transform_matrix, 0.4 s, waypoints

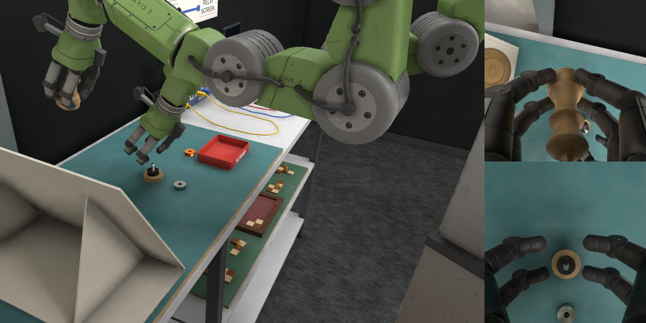R 548 254 877, 43 18 -88, 40 -92 0, 34, tips 18 -25 131, 18 25 131, -18 25 130, -18 -25 130. L 587 397 1033, 39 15 -91, 59 -80 12, 17, tips 19 16 145, 18 -18 146, -18 -19 145, -18 20 146. Base. Camera -225 635 1352, 65 -58 -50, -63 -77 7
right matrix: 0.809 0.399 0.432 0.548 0.354 -0.917 0.185 0.254 0.469 0.004 -0.883 0.877; gripper: 0.034; thumb: 0.018 -0.025 0.131; index: 0.018 0.025 0.131; middle: -0.018 0.025 0.130; ring: -0.018 -0.025 0.130
left matrix: 0.705 0.590 0.394 0.587 0.584 -0.798 0.150 0.397 0.402 0.125 -0.907 1.033; gripper: 0.017; thumb: 0.019 0.016 0.145; index: 0.018 -0.018 0.146; middle: -0.018 -0.019 0.145; ring: -0.018 0.020 0.146
base: 0.000 0.000 0.000

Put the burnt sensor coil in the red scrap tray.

right matrix: 0.806 0.400 0.435 0.551 0.353 -0.916 0.189 0.256 0.474 0.001 -0.880 0.833
left matrix: 0.705 0.590 0.394 0.586 0.584 -0.798 0.149 0.396 0.402 0.125 -0.907 1.034; gripper: 0.002; thumb: 0.018 0.011 0.143; index: 0.018 -0.007 0.141; middle: -0.018 -0.008 0.141; ring: -0.018 0.007 0.142
